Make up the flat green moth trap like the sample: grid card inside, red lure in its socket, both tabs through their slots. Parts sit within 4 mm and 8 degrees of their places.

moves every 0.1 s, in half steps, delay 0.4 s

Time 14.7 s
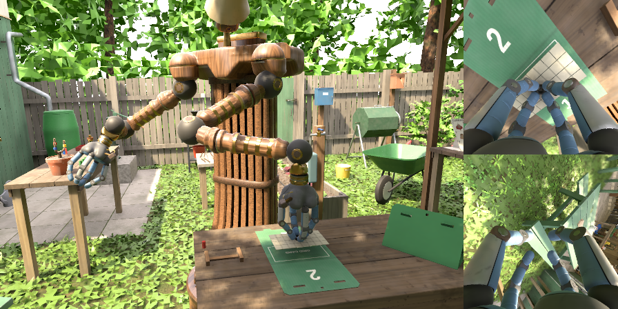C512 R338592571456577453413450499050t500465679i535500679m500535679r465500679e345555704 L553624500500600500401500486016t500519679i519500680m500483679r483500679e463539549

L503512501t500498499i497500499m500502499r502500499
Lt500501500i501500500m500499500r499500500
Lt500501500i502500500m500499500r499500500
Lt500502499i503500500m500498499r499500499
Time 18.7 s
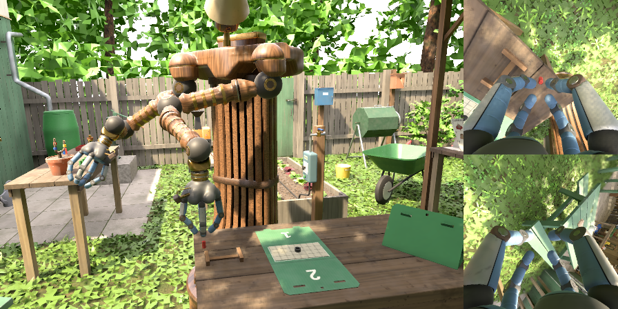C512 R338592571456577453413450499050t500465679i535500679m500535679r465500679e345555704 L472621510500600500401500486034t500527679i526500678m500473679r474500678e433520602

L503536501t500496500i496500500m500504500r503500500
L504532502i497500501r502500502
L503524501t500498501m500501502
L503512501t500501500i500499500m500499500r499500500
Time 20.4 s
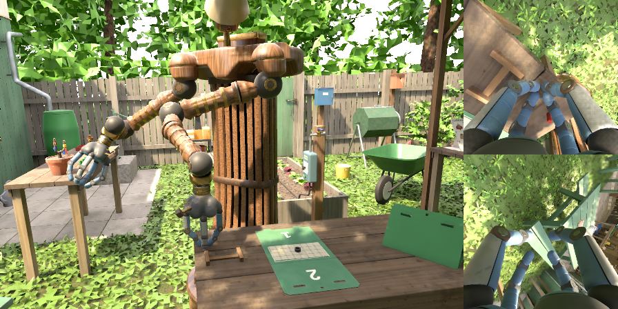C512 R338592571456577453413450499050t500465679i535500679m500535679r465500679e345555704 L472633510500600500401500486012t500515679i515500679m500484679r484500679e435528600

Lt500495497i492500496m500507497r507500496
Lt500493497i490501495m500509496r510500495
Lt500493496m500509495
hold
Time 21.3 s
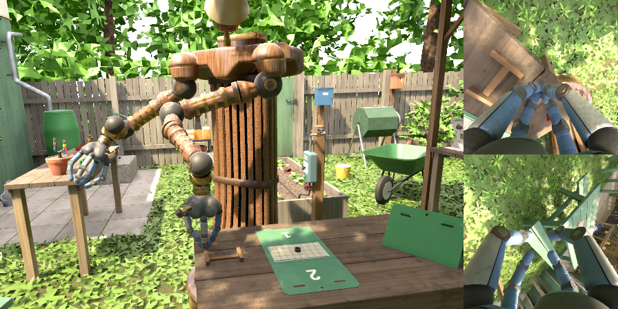C512 R338592571456577453413450499050t500465679i535500679m500535679r465500679e345555704 L472633510500600500401500486003t500510680i511500681m500488681r489499681e435528601

L534466571t500506498i506499498m499496498r495500498e490478553
L538484585t500501499i502499499m499500499r499499499e494490560
L532494572t500506499i506499499m499495499r494499499e497494549
L525496548t500509500i510500500m500491500r490500500e499500533
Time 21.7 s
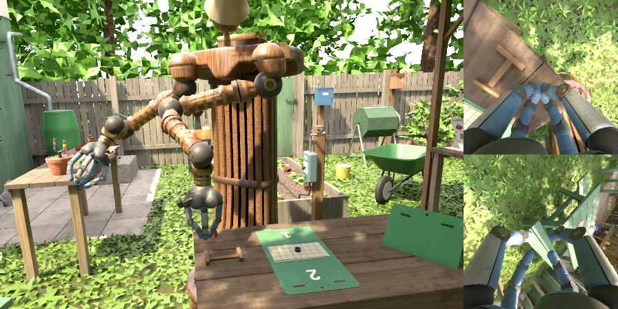C512 R338592571456577453413450499050t500465679i535500679m500535679r465500679e345555704 L474624514500600500401500486004t500511680i511499681m500488680r489499681e434523603

L514500522t500514500i514500500m500487500r487500500e499500514
L506500506t500510500i511501500
hold
Lt500501500i502501500m501498500r498501500
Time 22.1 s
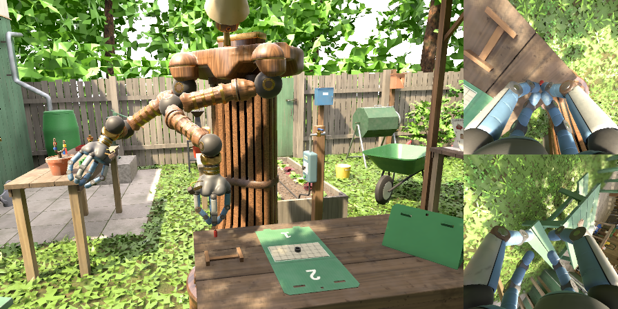C512 R338592571456577453413450499050t500465679i535500679m500535679r465500679e345555704 L480621529500600499401499486011t500515679i515499679m499485679r485499679e432520615

L501502502t500497501i497501500m501503500r504501500
L502518503t500499500i497501499m501503499r504501499
L504536502t500496498i493500497m500507497r507500497
L504542500t500496500i496500500m500504500r504500500
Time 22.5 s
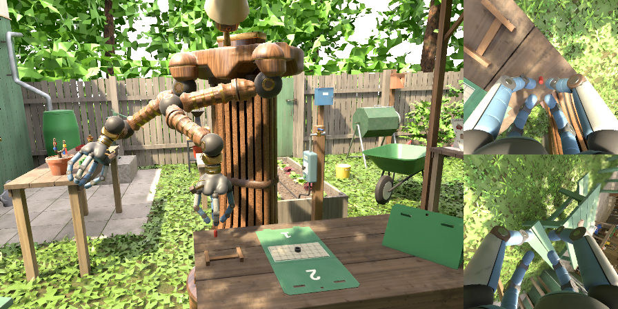C512 R338592571456577453413450499050t500465679i535500679m500535679r465500679e345555704 L481621531500600500401500486034t500527678i527499679m499473679r474499679e432519617

L503538501t500498499i499500499m500502499r502500499
L504532502t500497499i496500498m500504498r505500498
L504524502t500498501i499500501m500501501r500500501
L503512501t500499500i499500500m500501500r502500500
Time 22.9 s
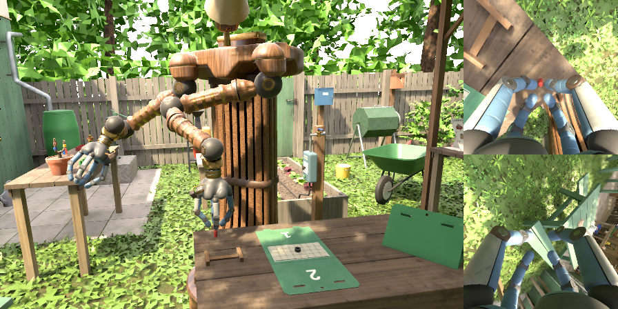C512 R338592571456577453413450499050t500465679i535500679m500535679r465500679e345555704 L481626531500600500401500486027t500524678i522500677m500478677r479500678e433522617

Lt500497499i496500499m500504499r504500498
L503500501t500501500i502500501m500499501r499500500
Lt500498499i498500499m500502499r502500499
L503500501t500501501i502500502m500498502r498500502
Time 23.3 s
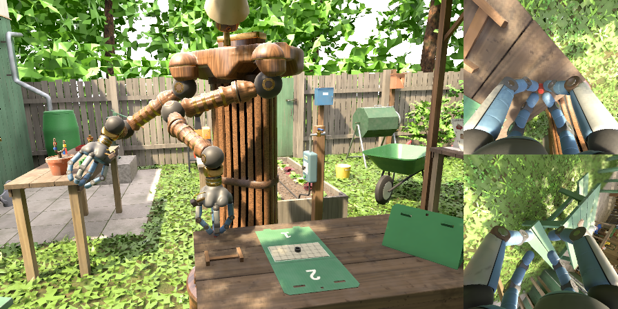C512 R338592571456577453413450499050t500465679i535500679m500535679r465500679e345555704 L482633531500600500401500486021t500521678i520500677m500480678r481500678e434527616

Lt500497501i498500501m500502501r501500502
Lr502500502
Lt500496501i496500501m500504501r504500501
Lt500495500i496500500m500505500r505500500
Lt500495500i495500500m500505500r506500500
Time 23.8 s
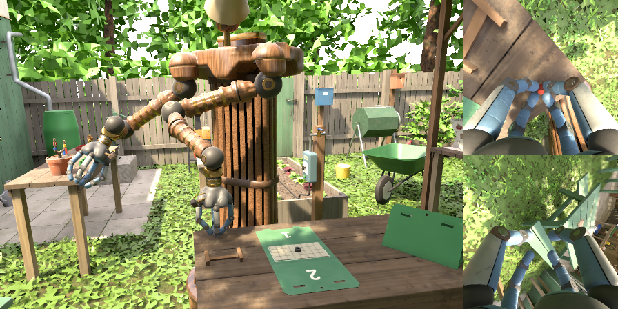C512 R338592571456577453413450499050t500465679i535500679m500535679r465500679e345555704 L482633531500600500401500486019t500520678i520500678m500481678r482500678e434527616

Lt500495500i494500500m500506500r506500500
Lt500498499i497500498m500504498r504500498
Lt500495496i492500495m500508494r508500494
Li492500494m500509494r509500494
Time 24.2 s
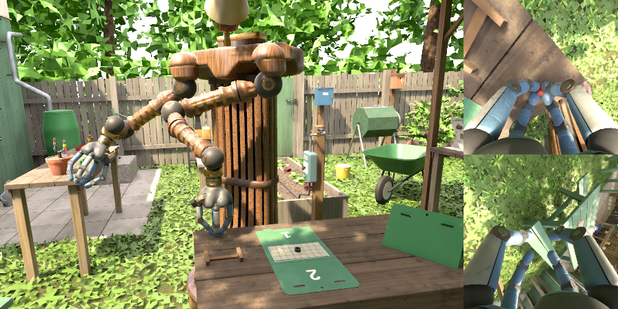C512 R338592571456577453413450499050t500465679i535500679m500535679r465500679e345555704 L482633531500600500401500486011t500515679i517500679m500485679r485500680e434527616

Lm500508495r508500495
Li493500496
hold
hold
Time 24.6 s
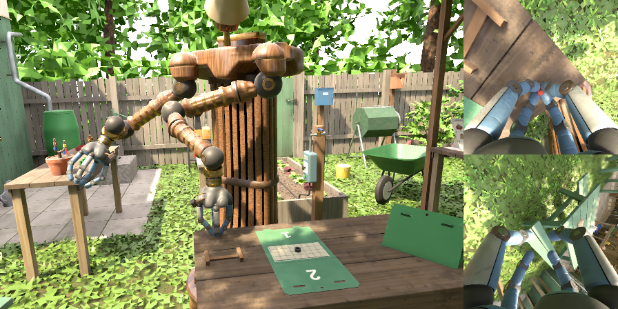C512 R338592571456577453413450499050t500465679i535500679m500535679r465500679e345555704 L482633531500600500401500486009t500514679i515500679m500486679r487500679e434527616

L503478501
L510456496
L534452486
L563460473
L581478464
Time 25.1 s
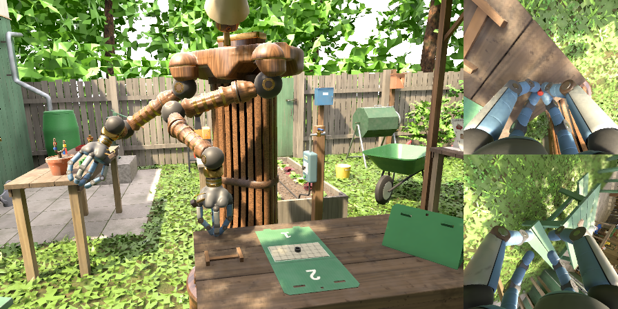C512 R338592571456577453413450499050t500465679i535500679m500535679r465500679e345555704 L482633531500600500401500486009t500514678i515500679m500486679r487500679e434527616

L590494459
L593502460e519528413
L593502460e524528413
L593502460e529532414
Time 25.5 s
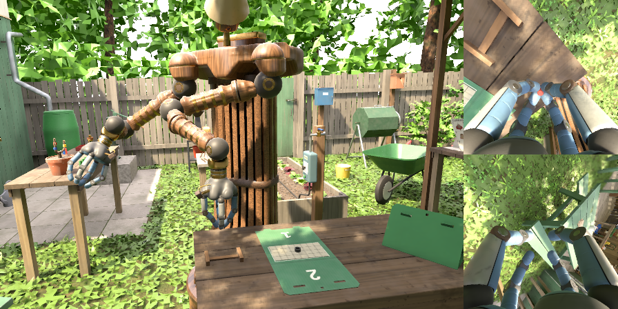C512 R338592571456577453413450499050t500465679i535500679m500535679r465500679e345555704 L488624528500600500401500486009t500514678i515500679m500486679r487500679e433524611

L594504461e535532413
L593502460e539528415
L593502460e545528416
L593502460e549526419
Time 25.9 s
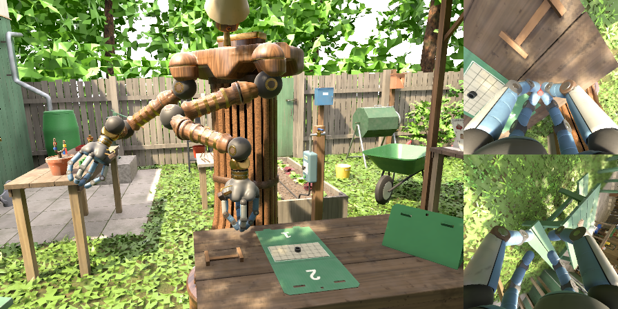C512 R339592571456577453413450499050t500465679i535500679m500535679r465500679e345555704 L508623519500600500401500486009t500514678i515500679m500486679r487500679e438531592

L591504461e552524421
L589502462
L583502463
L565502472
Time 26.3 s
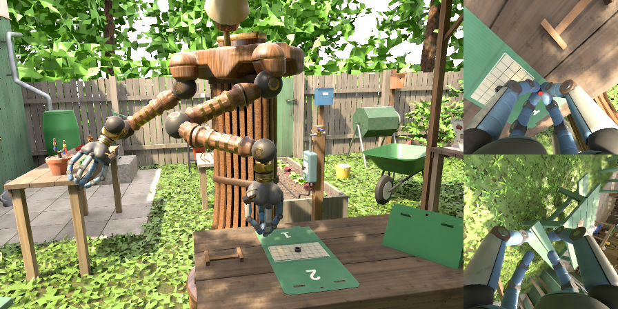C512 R338592571456577453413450499050t500465679i535500679m500535679r465500679e345555704 L526624511500600500401500486009t500514678i515500679m500486679r487500679e447537572

L543500483
L522500494
hold
L503498501499500498500
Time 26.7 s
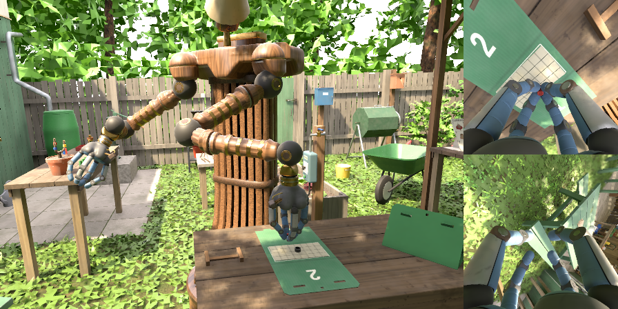C512 R339592571456577453413450499050t500465679i535500679m500535679r465500679e345555704 L547625502500600501401500486009t500514678i515500679m500486679r487500679e460542554

hold
L502502499
L500514500
L500522500
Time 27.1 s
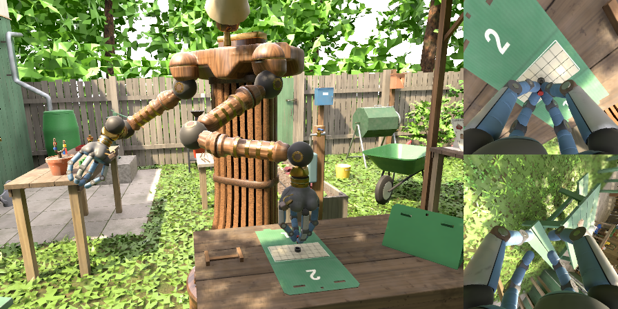C512 R339592571456577453413450499050t500465679i535500679m500535679r465500679e345555704 L553625499500600500401500486009t500514678i515500679m500486679r487500679e464544550

L501522502
L501520502
L503518501
L503514501
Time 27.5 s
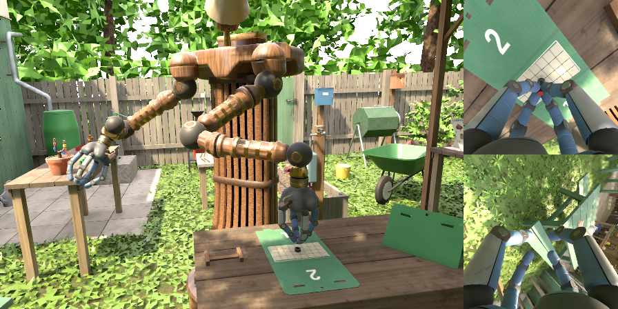C512 R338592571456577453413450499050t500465679i535500679m500535679r465500679e345555704 L553626499500600500401500486009t500514678i515500679m500486679r487500679e464544551

L503508501
L503504501t500497498i495500497m500505497r506500496
Lt500499499i498500499m500502499r502500499
Lt500501500i501500500m500499500r499500500
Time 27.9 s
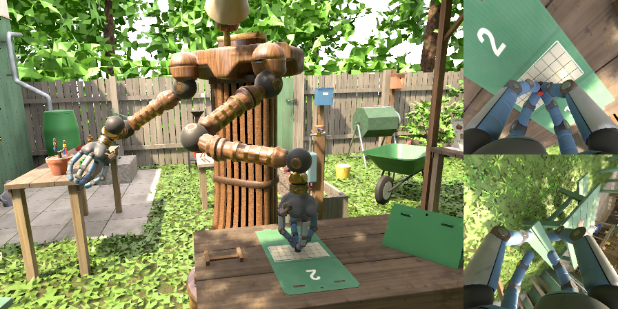C512 R338592571456577453413450499050t500465679i535500679m500535679r465500679e345555704 L553631499500600500401500486009t500514678i515500679m500486679r487500679e464546552

Lt500501500i501500500m500499500r499500500
Lt500502500i502500500m500498500r498500500
Lt500503500i502500500m500498500r497500500
Lt500506500i506500500m500494500r492500500
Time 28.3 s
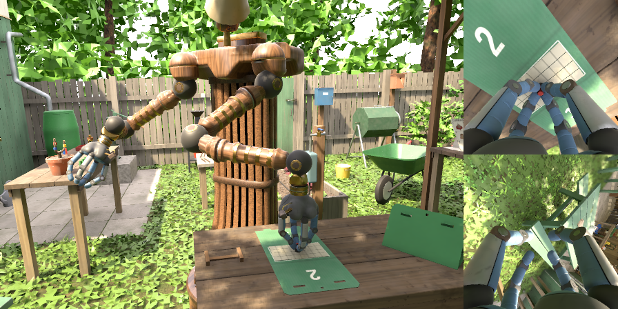C512 R338592571456577453413450499050t500465679i535500679m500535679r465500679e345555704 L553632499500600500401500486009t500515678i516500679m500486679r487500679e465547552

Lt500507500i507500500m500493500r490500500
Li505500500r493500500
Lm500496500
hold
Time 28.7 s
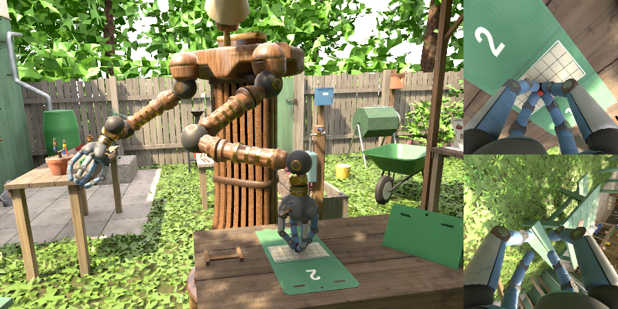C512 R338592571456577453413450499050t500465679i535500679m500535679r465500679e345555704 L553632499500600500401500486013t500516678i517500679m500484679r485500679e465547552

hold
R528498497 L502480499
R557500493501498497500e500512474 L503460493501500502500t500501500i502500500m500498500r498500500e496476486
R582500488501498494500e499516461 L507454465508500502500e514468461
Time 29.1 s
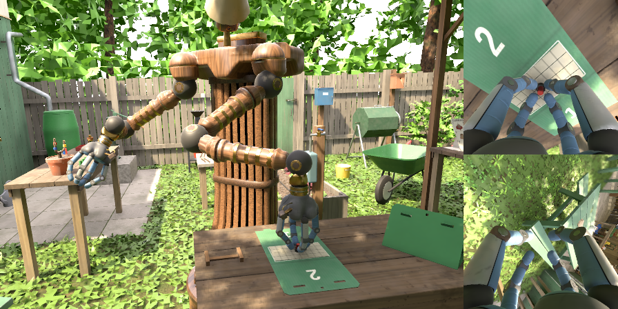C512 R338592571456577453413450499050t500465679i535500679m500535679r465500679e345555704 L553632499500600500401500486027t500524678i523500679m500477679r477500679e465547552

R598502484500498493500e504524449 L513460433515500502500t500503500i503500500m500497500r497500500e540468438
R609504482500498493500e508532441 L517480405521500504500e563472424
R609504482500498493500e512532436 L518502395524500504500t500503500i503500500m500497500r497500500
R601504485500500493500e513530438 L516508396521500504500t500503500i503500500m500497500r497500500
